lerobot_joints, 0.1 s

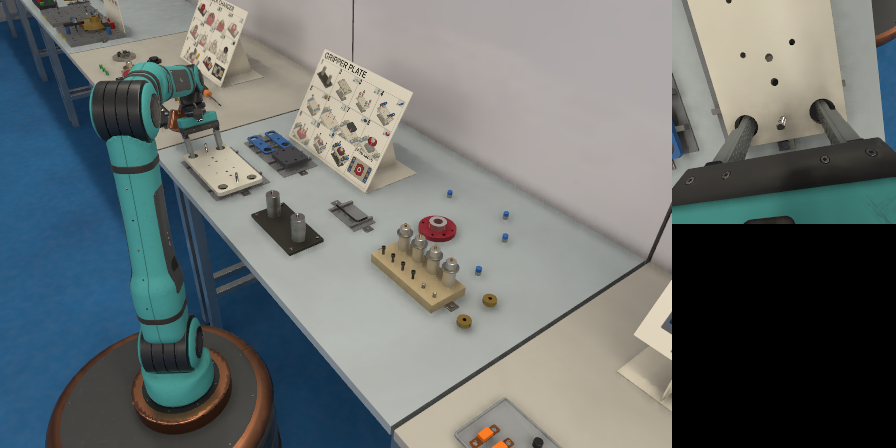R joints -71 4 106 -10 86 -30, 284 515 869, 7 -32 -95, -97 -22 0, 80. Base. Camera 110 -1021 1700, 29 75 -59, 93 -37 -1
{"j1.pos": -70.6, "j2.pos": 4.2, "j3.pos": 106.0, "j4.pos": -10.0, "j5.pos": 85.9, "j6.pos": -30.1, "grip.pos": 73, "forward.pos": 0.0, "left.pos": 0.0, "turn_left.pos": 0.0}

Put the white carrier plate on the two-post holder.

{"j1.pos": -70.5, "j2.pos": 4.3, "j3.pos": 106.0, "j4.pos": -10.0, "j5.pos": 86.0, "j6.pos": -30.2, "grip.pos": 36, "forward.pos": 0.0, "left.pos": -0.2, "turn_left.pos": 0.0}
